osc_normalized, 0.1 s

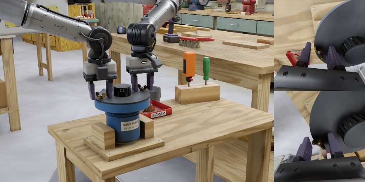R 529 60 189, 0 0 -100, 27 96 0, 42. L 527 214 189, 1 0 -100, -27 -96 0, 41. Base. Camera 1582 -454 526, -82 50 -27, 53 85 -2

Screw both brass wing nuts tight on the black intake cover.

[0.000, 0.000, 0.000, 0.000, 0.000, 0.045, 0.94, -0.001, 0.001, 0.002, 0.001, 0.000, 0.046, 0.92, 0.000, 0.000, 0.000]
